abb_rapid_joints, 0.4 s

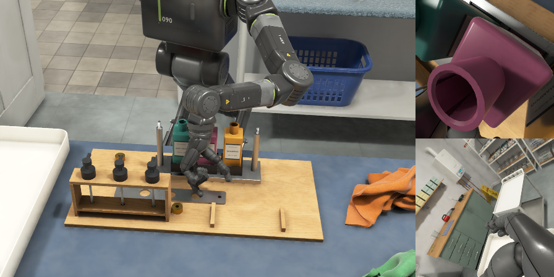R joints 118 49 -67 118 -128 94 -25, 497 -189 536, 83 53 -18, 50 -85 -17, 96, tips 15 -12 123, 21 106 124, 4 106 125, -13 107 122, -28 104 102. L joints 67 41 -58 82 55 -91 -52, 559 328 54, 14 68 -72, -24 73 64, 49, tips 15 -4 123, 13 -92 123, 6 -44 74, -10 -40 66, -22 -39 60. Torso joints 292. Base. Camera 1505 695 933, -75 -31 -59, -40 92 3
T_ROB_R: MoveAbsJ [117.9,49.3,-66.6,117.7,-127.7,93.6,-25.2], vmax, fine, tool0;
T_ROB_R: g_MoveTo 96.0;
T_ROB_R: Set_thumb [14.9,-12.0,123.1];
T_ROB_R: Set_index [21.1,105.6,124.2];
T_ROB_R: Set_middle [3.9,106.3,125.3];
T_ROB_R: Set_ring [-12.6,106.7,121.6];
T_ROB_R: Set_little [-28.2,104.4,102.2];
T_ROB_L: MoveAbsJ [66.6,40.6,-58.2,81.5,55.1,-91.2,-52.3], vmax, fine, tool0;
T_ROB_L: g_MoveTo 48.5;
T_ROB_L: Set_thumb [15.2,-4.5,123.2];
T_ROB_L: Set_index [13.0,-92.3,123.2];
T_ROB_L: Set_middle [6.1,-43.6,74.4];
T_ROB_L: Set_ring [-10.2,-40.3,66.0];
T_ROB_L: Set_little [-21.8,-39.0,59.8];
Set_torso [292.3];
Set_base [0.0,0.0,0.0];

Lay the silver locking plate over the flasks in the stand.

T_ROB_R: MoveAbsJ [117.8,49.2,-66.7,117.6,-127.8,93.6,-25.1], vmax, fine, tool0;
T_ROB_L: MoveAbsJ [64.4,49.5,-57.6,84.5,58.2,-88.9,-56.6], vmax, fine, tool0;
T_ROB_L: g_MoveTo 46.0;
T_ROB_L: Set_thumb [14.7,-3.9,123.2];
T_ROB_L: Set_index [17.0,-86.2,124.5];
T_ROB_L: Set_middle [6.1,-43.9,74.3];
T_ROB_L: Set_ring [-10.1,-40.0,66.8];
T_ROB_L: Set_little [-21.4,-38.7,60.0];
Set_base [0.1,0.1,0.0];
